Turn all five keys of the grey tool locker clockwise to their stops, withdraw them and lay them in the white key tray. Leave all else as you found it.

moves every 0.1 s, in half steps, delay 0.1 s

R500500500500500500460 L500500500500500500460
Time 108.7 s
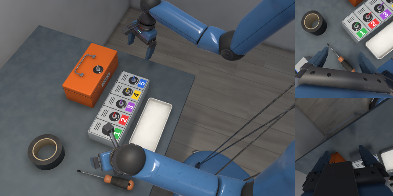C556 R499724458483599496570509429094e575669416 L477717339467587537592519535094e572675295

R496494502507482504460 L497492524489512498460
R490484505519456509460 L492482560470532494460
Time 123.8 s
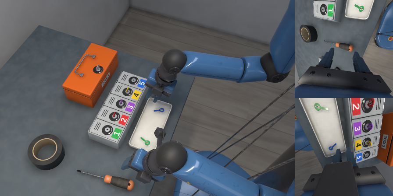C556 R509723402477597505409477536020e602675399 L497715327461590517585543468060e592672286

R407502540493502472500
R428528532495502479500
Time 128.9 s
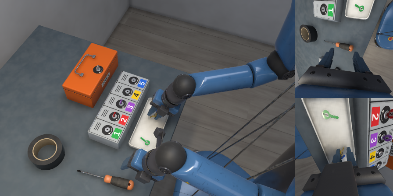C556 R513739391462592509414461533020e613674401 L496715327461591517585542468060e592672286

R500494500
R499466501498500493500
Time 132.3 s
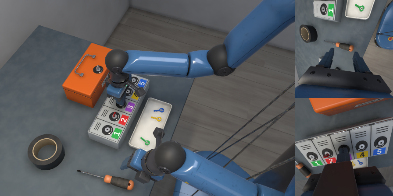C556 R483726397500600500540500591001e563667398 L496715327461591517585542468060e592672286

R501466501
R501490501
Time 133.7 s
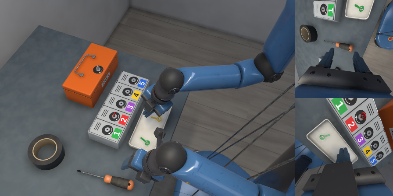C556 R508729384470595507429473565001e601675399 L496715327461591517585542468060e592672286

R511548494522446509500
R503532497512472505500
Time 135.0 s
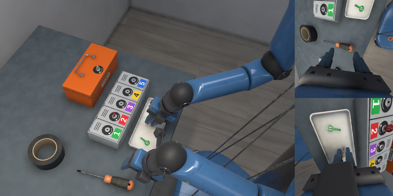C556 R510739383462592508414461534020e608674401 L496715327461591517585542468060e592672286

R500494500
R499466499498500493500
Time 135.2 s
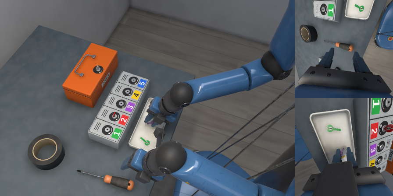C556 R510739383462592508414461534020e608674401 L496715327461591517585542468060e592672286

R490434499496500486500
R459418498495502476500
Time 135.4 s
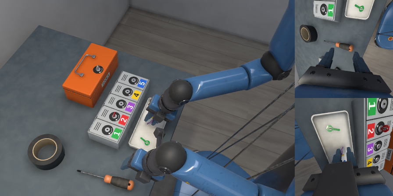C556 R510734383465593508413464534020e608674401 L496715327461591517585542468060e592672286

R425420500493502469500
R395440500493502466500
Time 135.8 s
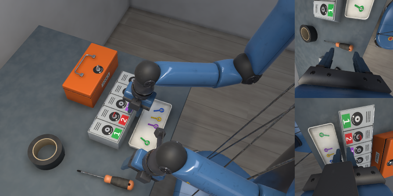C556 R492720383486599503408486536020e583673395 L496715327461590517585543468060e592672286

R419526503496502478500
R458542502497502489500
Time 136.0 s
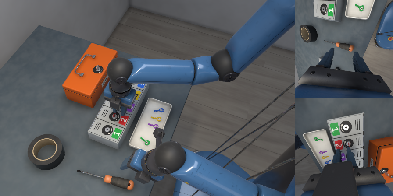C556 R483720383495600501407495536020e565667394 L496715327461591517585542468060e592672286

R489546501499500499480
R501532499
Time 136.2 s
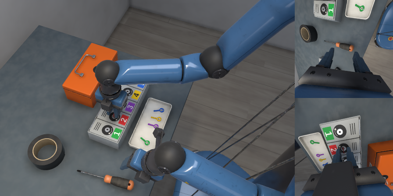C556 R477726383501600500407501537020e557663393 L496715327461591517585542468060e592672286

hold
R500502500
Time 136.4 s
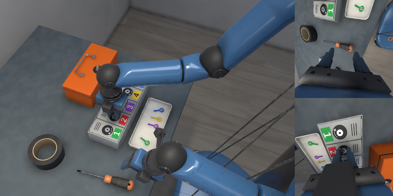C556 R478729383500600500407500537020e556663393 L496715327461591517585542468060e592672286

hold
hold
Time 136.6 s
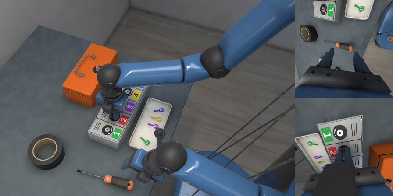C556 R478729383500600500407500537003e557663393 L496715327461591517585542468060e592672286

R500500500
hold
hold
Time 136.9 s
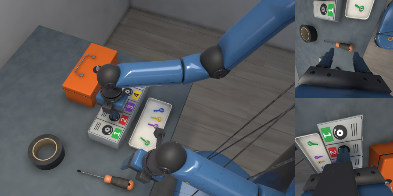C556 R478729383500600500407500537002e557663393 L496715327461591517585542468060e592672286

R500500500500536500500
R500500500500576500500
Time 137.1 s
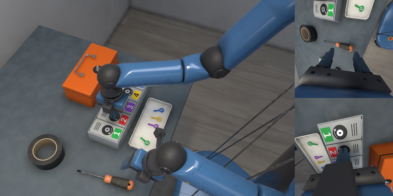C556 R478729383500600500408500540002e557663393 L496715327461591517585542468060e592672286

R500500500500596500500
R500500500500602500500
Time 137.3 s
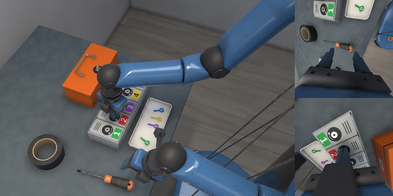C556 R478729383500600500427500568002e557663393 L496715327461591517585542468060e592672286

R500500500500606500500
R500500500500608500500
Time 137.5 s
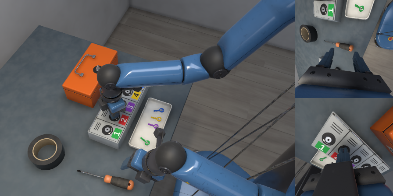C556 R478729383500600500458500591002e557663393 L496715327461591517585542468060e592672286

R500500500500604500500
R500500500500594500500
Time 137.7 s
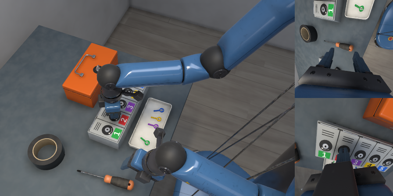C556 R478729383500600500498500600002e557663393 L496715327461591517585542468060e592672286

R500500500500572500500
R500498500500546500500
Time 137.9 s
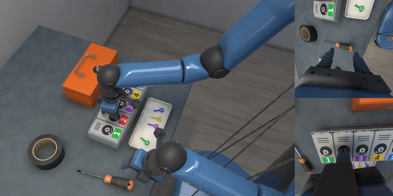C556 R478729383500600500530500595002e557663393 L496715327461591517585542468060e592672286

R500488500500518500500
R500474500500498500500
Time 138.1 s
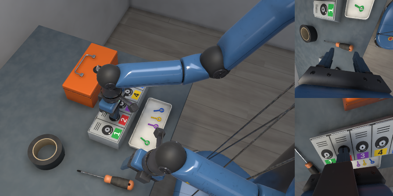C556 R478729383500600500543500590002e557663393 L496715327461591517585542468060e592672286

R500454500500492500500
R500448500
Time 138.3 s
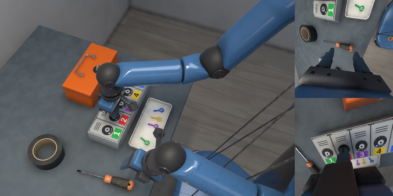C556 R478727383500600500542500591002e557663393 L496715327461591517585542468060e592672286

R500466500
hold
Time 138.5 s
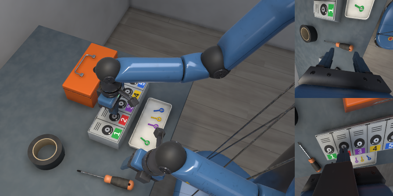C556 R478720383500600500540500592002e557663393 L496715327461590517585543468060e592672286

hold
R500502500
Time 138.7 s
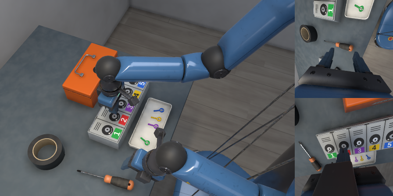C556 R478720383500600500540500592002e557663393 L496715327461590517585543468060e592672286

R506500500499496501500
R526498492502470507500
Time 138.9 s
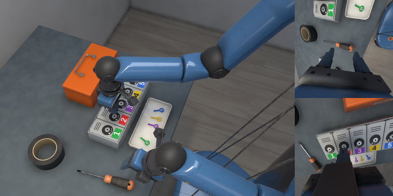C556 R478720383500600500540500592002e557663393 L496715327461591517585542468060e592672286

R552496485506440514500
R573500479512418519500
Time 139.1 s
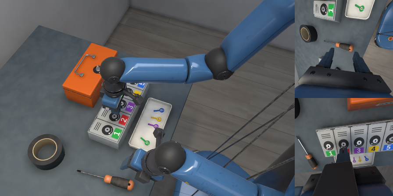C556 R481720382496600501525500597002e560665393 L496715327461591517585542468060e592672286

R582506477515406522500
R584520479519402520500
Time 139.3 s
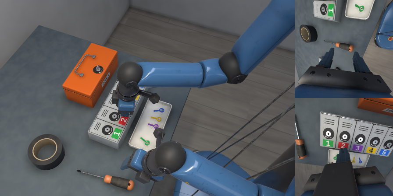C556 R490720379488599503492496600002e571670393 L496715327461591517585542468060e592672286

R578534482525400520500
R560554487531402520500
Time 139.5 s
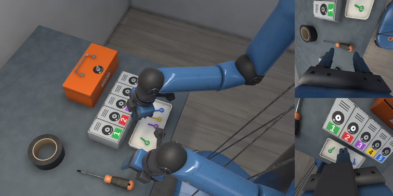C556 R499723377479598505457486589002e585673395 L496715327461591517585542468060e592672286

R543566491533406517500
R524562495530424514500
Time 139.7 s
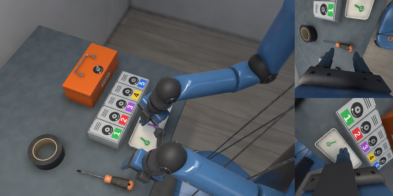C556 R505729376469595507429472565002e596674397 L496715327461591517585542468060e592672286

R511548497523446510500
R504530498512472505500
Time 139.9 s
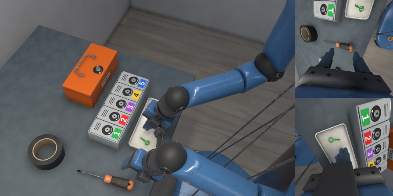C556 R507735375463592508417463541002e602674399 L496715327461591517585542468060e592672286

R500518500
hold
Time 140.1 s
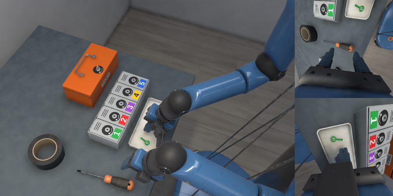C556 R507738375461592508414460533002e604674400 L496715327461591517585542468060e592672286

hold
hold
R500500500500500500519
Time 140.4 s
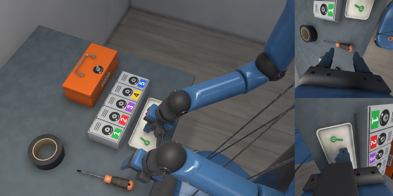C556 R507739375461592508414460533002e604674400 L496715327461591517585542468060e592672286

hold
hold
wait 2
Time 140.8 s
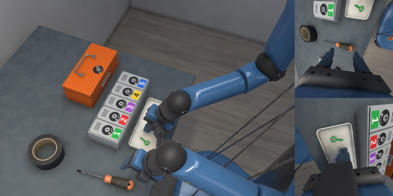C556 R507739375461592508414460533002e604674400 L496715327461591517585542468060e592672286

hold
hold
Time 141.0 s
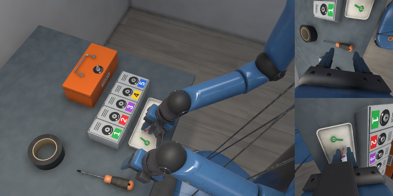C556 R507739375461592508414460533021e604674400 L496715327461591517585542468060e592672286

hold
R506484500497500500480
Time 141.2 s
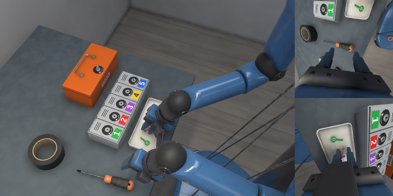C556 R507739375461592508414460533021e604674400 L496715327461591517585542468060e592672286

R513456498493498502500
R519426503489498503540
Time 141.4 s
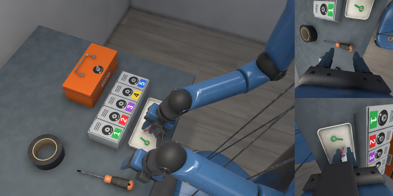C556 R508736375461592507414461534021e604674400 L496715327461591517585542468060e592672286

R526404516485498502500
R531408531485496502500
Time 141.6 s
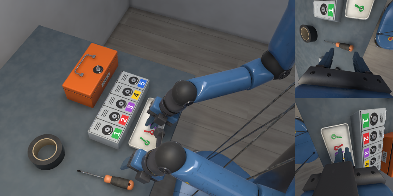C556 R510727376459591502415461535002e608674401 L496715327461591517585542468060e592672286

R535430548487496502500
R528458544490498502500
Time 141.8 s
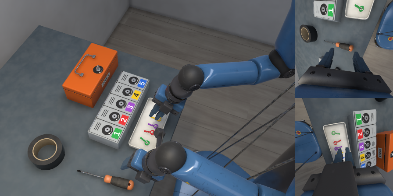C556 R514717380458591496414463536019e614674402 L496715327461591517585542468060e592672286

R512482522
hold
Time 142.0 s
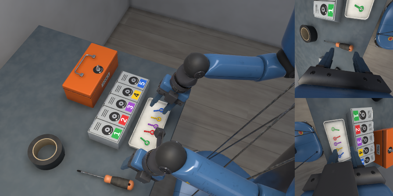C556 R517714384458590493414463536048e619673402 L496715327461590517585543468060e592672286

hold
hold
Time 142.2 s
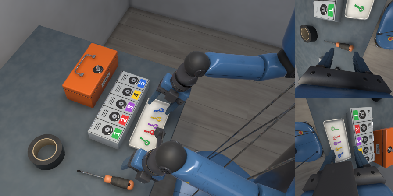C556 R517714384458590493414463536061e619673402 L496715327461591517585542468060e592672286

hold
hold
hold
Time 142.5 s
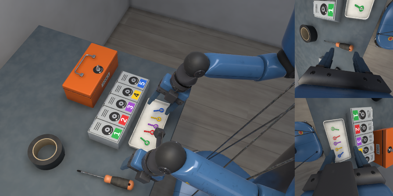C556 R516714384458591493414463536061e619673402 L496715327461591517585542468060e592672286

hold
hold
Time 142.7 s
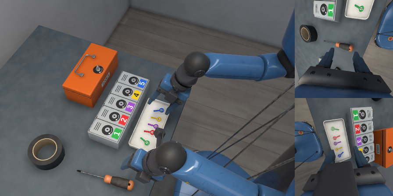C556 R517714384458590493414463536061e619673402 L496715327461591517585542468060e592672286

hold
hold
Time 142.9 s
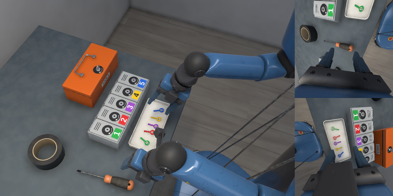C556 R517714384458590493414463536061e619673402 L496715327461591517585542468060e592672286

hold
hold
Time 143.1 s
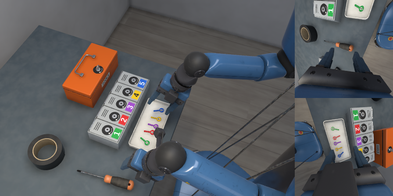C556 R517714384458591493414463536061e619673402 L496715327461591517585542468060e592672286

hold
hold
